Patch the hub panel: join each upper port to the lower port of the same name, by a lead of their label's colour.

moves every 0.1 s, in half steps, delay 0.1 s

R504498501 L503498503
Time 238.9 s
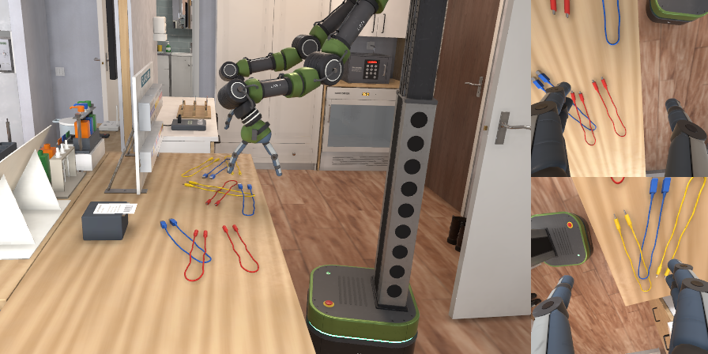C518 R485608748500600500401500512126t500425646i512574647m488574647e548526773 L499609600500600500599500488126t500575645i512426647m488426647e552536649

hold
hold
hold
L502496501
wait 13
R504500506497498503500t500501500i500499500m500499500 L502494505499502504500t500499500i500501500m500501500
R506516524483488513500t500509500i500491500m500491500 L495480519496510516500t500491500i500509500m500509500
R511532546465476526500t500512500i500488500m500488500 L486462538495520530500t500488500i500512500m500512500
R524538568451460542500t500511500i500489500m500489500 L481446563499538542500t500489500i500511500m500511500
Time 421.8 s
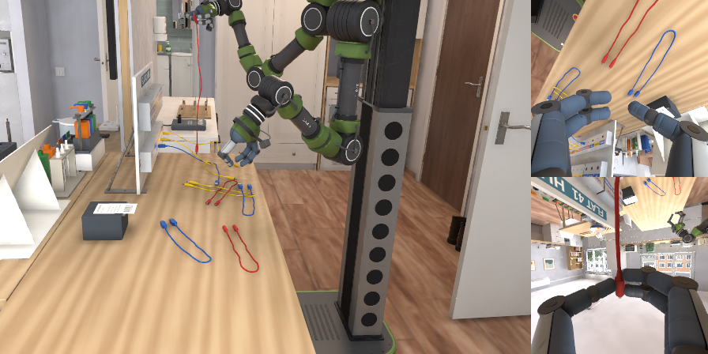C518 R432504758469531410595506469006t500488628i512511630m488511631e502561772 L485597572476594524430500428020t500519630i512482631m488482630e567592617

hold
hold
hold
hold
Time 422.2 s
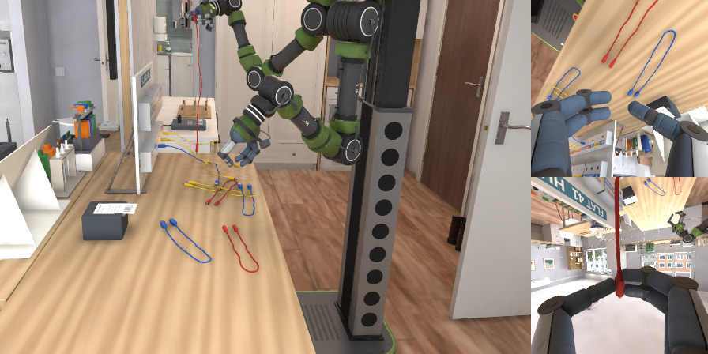C518 R432504758469531410595506469006t500488628i512511630m488511631e502560772 L485597572476594524430500428020t500519630i512482631m488482630e567592617

hold
hold
hold
hold
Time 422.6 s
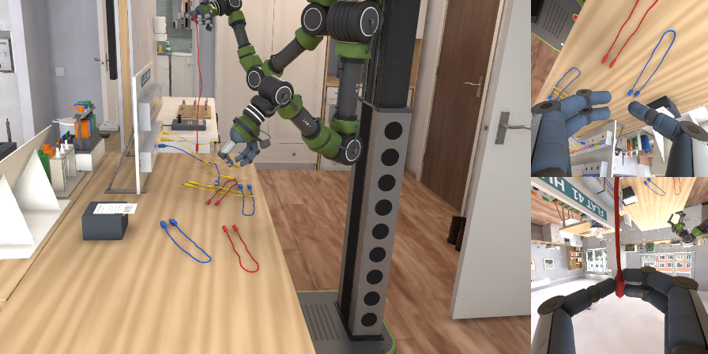C518 R432504758469531410595506469006t500488628i512511630m488511631e502560772 L485597572476594524430500428020t500519630i512482631m488482630e567592617

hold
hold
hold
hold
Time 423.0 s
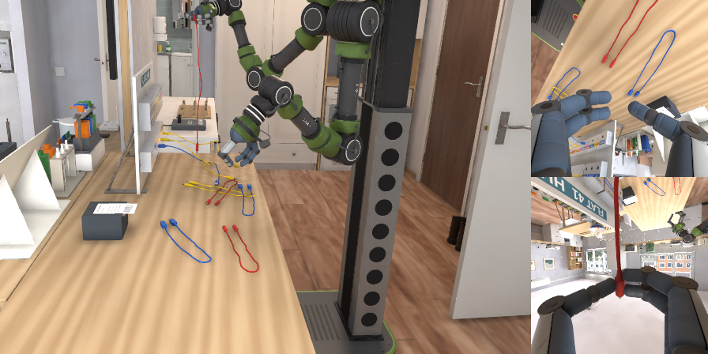C518 R432504758469531410595506469006t500488628i512511630m488511631e502560772 L485597572476594524430500428020t500519630i512482631m488482630e567592617

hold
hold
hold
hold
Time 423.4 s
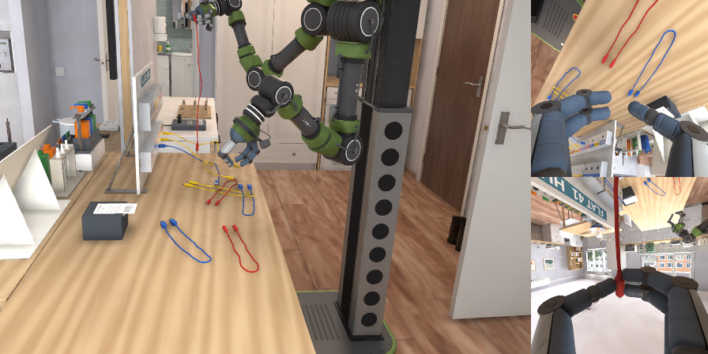C518 R432504758469531410595506469006t500488628i512511630m488511631e502560772 L485597572476594524430500428020t500519630i512482631m488482630e567592617

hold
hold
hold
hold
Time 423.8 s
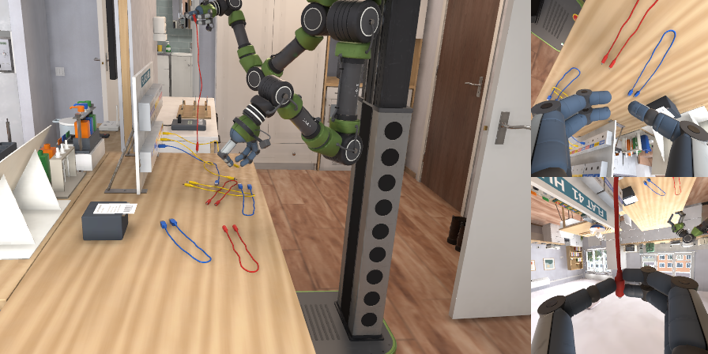C518 R432504758469531410595506469006t500488628i512511630m488511631e502560772 L485597572476594524430500428020t500519630i512482631m488482630e567592617

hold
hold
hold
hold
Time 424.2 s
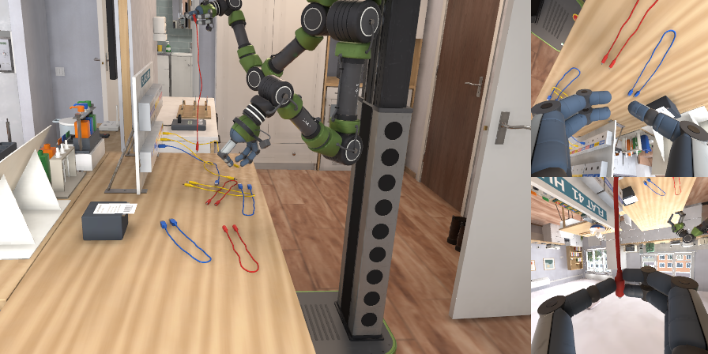C518 R432504758469531410595506469006t500488628i512511630m488511631e502560772 L485597572476594524430500428020t500519630i512482631m488482630e567592617

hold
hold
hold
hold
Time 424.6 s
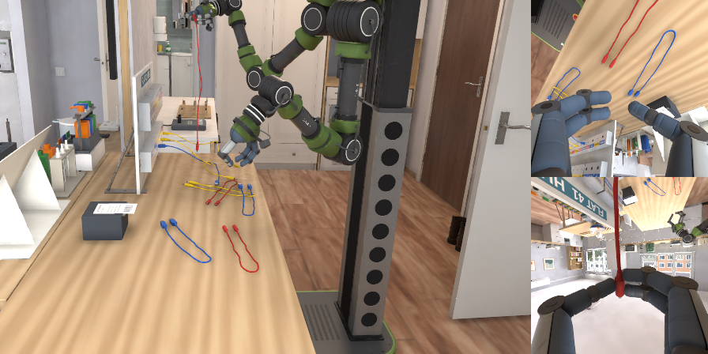C518 R432504758469531410595506469006t500488628i512511630m488511631e502560772 L485597572476594524430500428020t500519630i512482631m488482630e567592617

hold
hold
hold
R510482480499496502500
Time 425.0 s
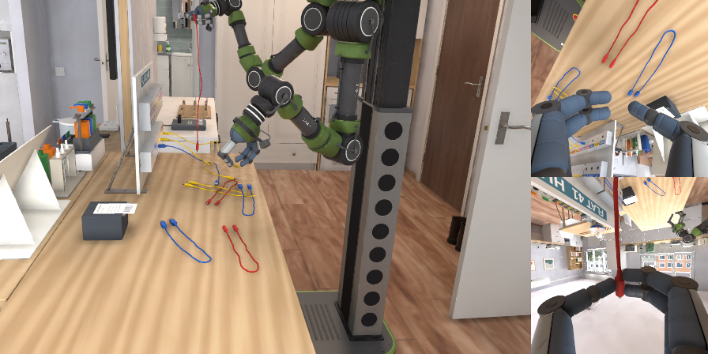C518 R432504758469531410595506469006t500488628i512511630m488511631e502560772 L485597572476594524430500428020t500519630i512482631m488482630e567592617

R520464461496492502500
R530446434493486503500
R536440414493482503500
R537442393493478503500
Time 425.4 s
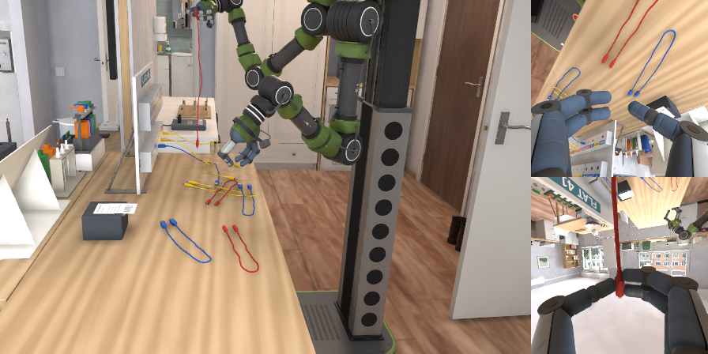C518 R435499751473528408596506473006t500488628i512511630m488511631e501560772 L485597572476594524430500428020t500519630i512482631m488482630e567592617

R536450381496476502500
R529464369499472502500
R523478363500472500500
R515492360503472499500
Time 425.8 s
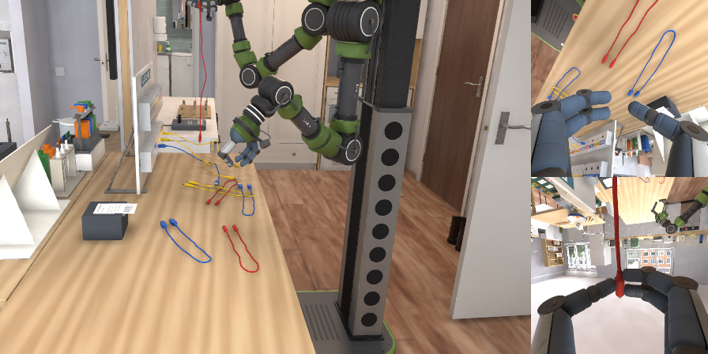C518 R440491730487526404599507488006t500488628i512511630m488511631e493557764 L485597572476594524430500428020t500519630i512482631m488482630e567592617

R509502359503474499500
R505510358504476500500
R500516358506480499500
R495520359507482500500
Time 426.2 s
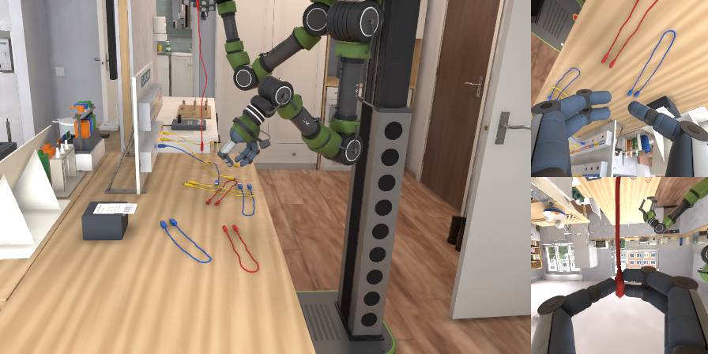C518 R441493707500528404600506502006t500488628i512511630m488511631e488558751 L485597572476594524430500428020t500519630i512482631m488482630e567592617

R489524360507486500500t500504498m500495497
R484526362507488500500
R483530363507492500500
R482532365507496500500
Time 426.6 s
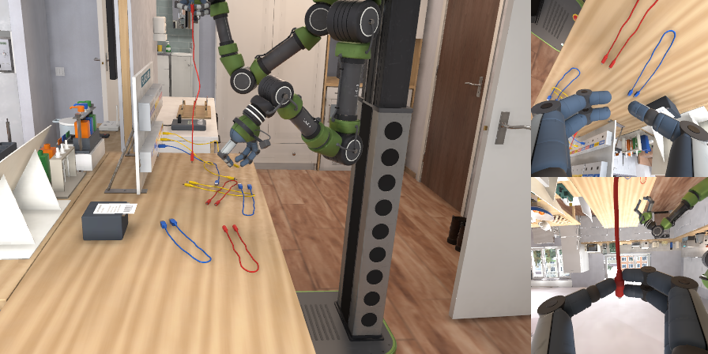C518 R439496688507532405599506509006t500488628i512511630m488511631e485559740 L485597572476594524430500428020t500519630i512482631m488482630e567592617

R482534368509498501500
R484536376509498501500t500505498i500494497
R488534388508500503500t500506497m500495497
R493530407508500503500
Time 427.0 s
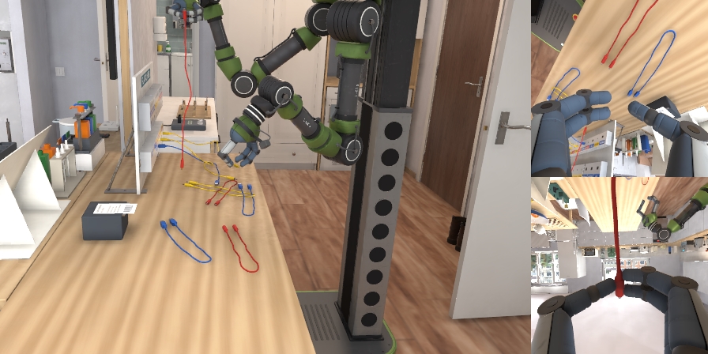C518 R436502667509536407599505511006t500488628i512511630m488511631e485560725 L485597572476594524430500428020t500519630i512482631m488482630e567592617

R499524428t500505498i500495497m500496498
R500516455
R502508478503500502500
R503502492
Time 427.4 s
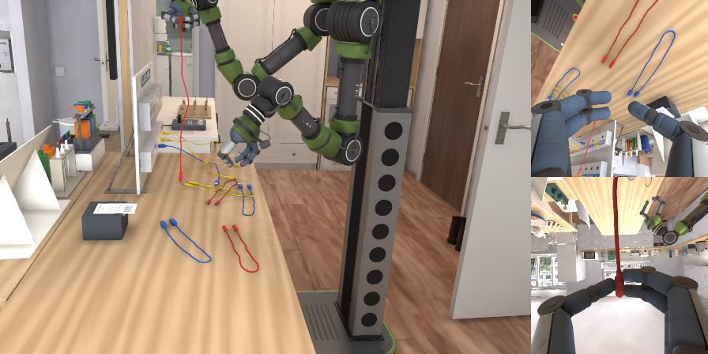C518 R435506656508539408599506511006t500488629i512511630m488511630e487562716 L485597572476594524430500428020t500519630i512482631m488482630e567592617

hold
R502498501500502500500
hold
hold
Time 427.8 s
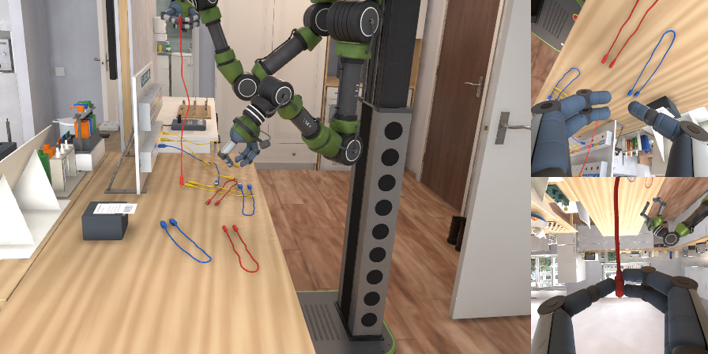C518 R435506655508540409599506511006t500488629i512511630m488511630e487561715 L485597572476594524430500428020t500519630i512482631m488482630e567592617

R503498502
R503508502502502501500
R501530506504506500500
R499558509510512499500
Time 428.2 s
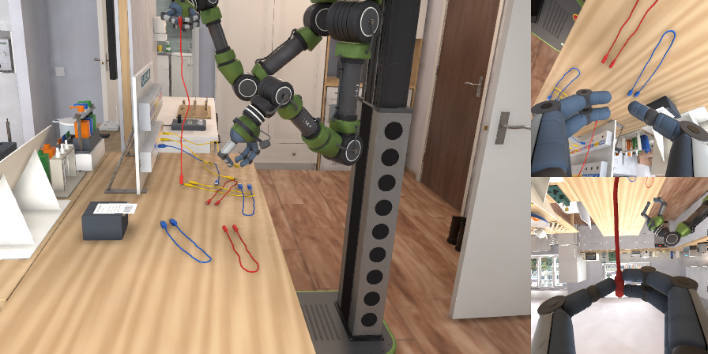C518 R435507655507540409599506510006t500488629i512511630m488511630e488562715 L485597572476594524430500428020t500519630i512482631m488482630e567592617

R499586516514518500500
R501606524519524500500
R504618538523528501500
R505622551524532499500
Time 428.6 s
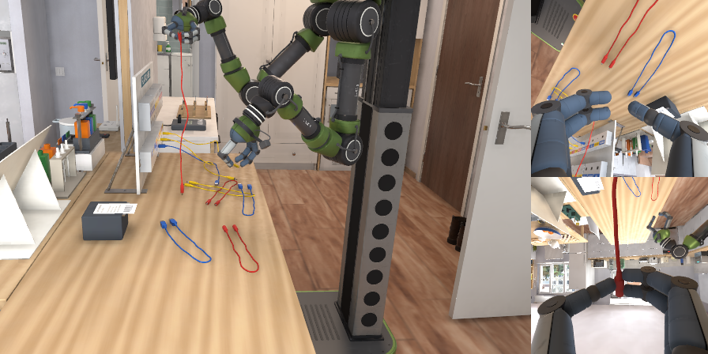C518 R434521658498547412600506501006t500488629i512511630m488511630e494568715 L485597572476594524430500428020t500519630i512482631m488482630e567592617

R507618566523534498500
R508612581523536498500
R510606592521536497500t500506496
R511600602520538494500
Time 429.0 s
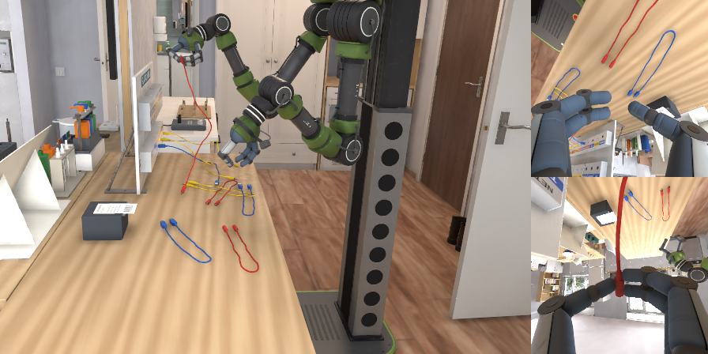C518 R434540668483557420598506483006t500488629i512511630m488511630e508579718 L485597572476594524430500428020t500519630i512482631m488482630e567592617

R510594606519540493500
R509590608520542491500
R507588609518542490500t500507496i500494497m500495498
R505588608519542489500i500493497
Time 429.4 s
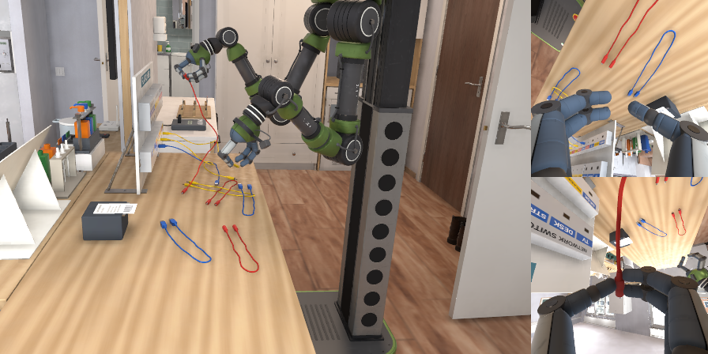C518 R435557687467567434591504460006t500488628i512511630m488511631e524587723 L485597572476594524430500428020t500519630i512482631m488482630e567592617

R502590608519542486500t500508495i500493496m500494497
R501592607519542486500
R498592608520544484500
R497592605520542484500
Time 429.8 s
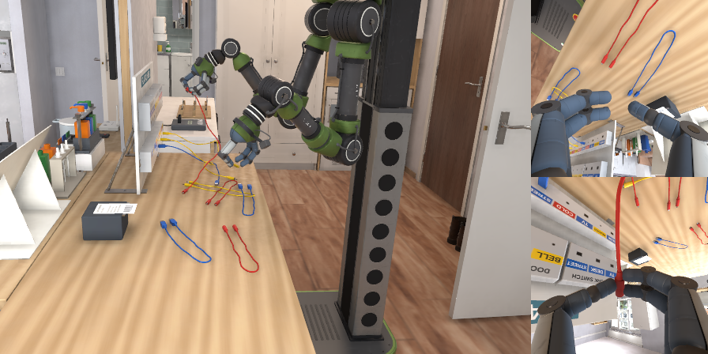C518 R434570703460575447582503442006t500488628i512511630m488511631e532589725 L485597572476594524430500428020t500519630i512482631m488482630e567592617

R496590607521542482500
R498590608519540481500
R498588610519540481500
R498586610517540480500
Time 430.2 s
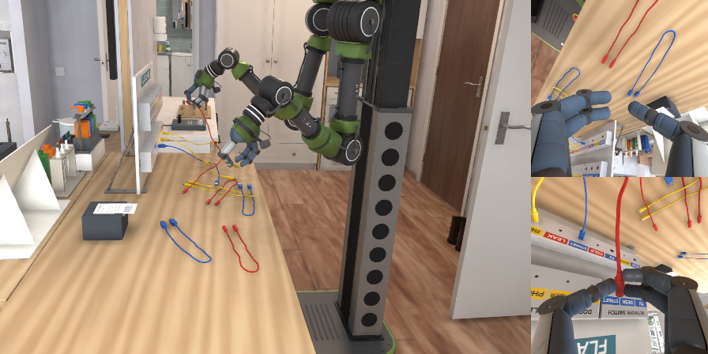C518 R433587722458584467565502424006t500488628i512511630m488511631e538591727 L485597572476594524430500428020t500519630i512482631m488482630e567592617

R497584612517538480500
R495582613515538481500
R490582612513536480500
R484584611511536476500
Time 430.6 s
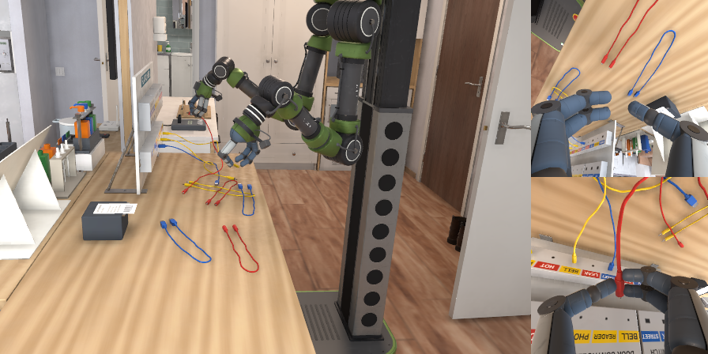C518 R432600740462591482548503412006t500488628i512511630m488511631e538591728 L485597572476594524430500428020t500519630i512482631m488482630e567592617

R473586609509534475500
R461584606508532472500
R452584602509530470500
R443578597508530469500
